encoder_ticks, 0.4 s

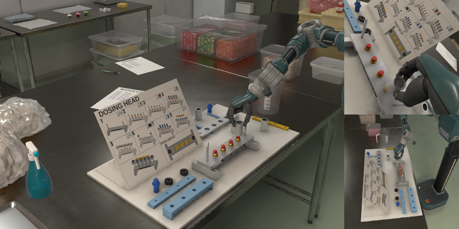R joints 82 50 -108 124 34 -56 76, 466 -63 144, -1 4 -100, 94 34 1, 23, tips 14 26 124, 24 65 126, 5 63 125, -10 43 56, -22 42 51. Torso joints 776. Base. Camera 63 1232 861, 43 -78 -45, -88 -47 -1
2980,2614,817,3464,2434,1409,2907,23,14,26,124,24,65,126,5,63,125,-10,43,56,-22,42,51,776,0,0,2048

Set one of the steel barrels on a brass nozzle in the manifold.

2960,2619,818,3456,2414,1428,2914,8,17,47,118,21,50,121,6,56,123,-10,43,56,-21,41,51,776,0,0,2048
